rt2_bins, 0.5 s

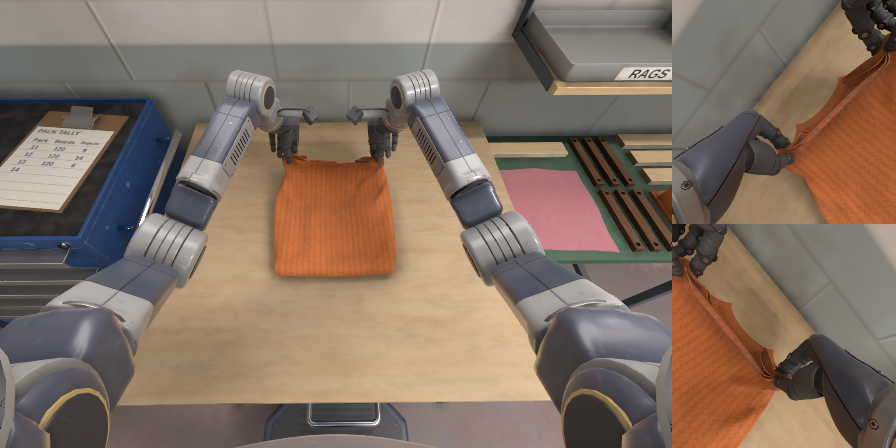R 662 -105 220, -17 -5 -98, 95 26 -17, 0, tips 16 39 125, 22 53 126, 5 50 126, -12 43 119, -28 49 109. L 661 115 219, -17 4 -98, -95 25 17, 0, tips 16 -39 125, 21 -54 127, 9 -52 127, -12 -47 122, -28 -48 110. Base. Head 0 57. Camera 105 0 776, 54 0 -84, 0 -100 0

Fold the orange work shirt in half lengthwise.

0 135 128 108 126 138 128 255 128 128 128 128 128 128 128 128 128 128 128 128 128 128 128 135 128 109 131 139 128 255 128 128 128 128 128 128 128 128 128 128 128 128 128 128 128 128 128 128 128 128
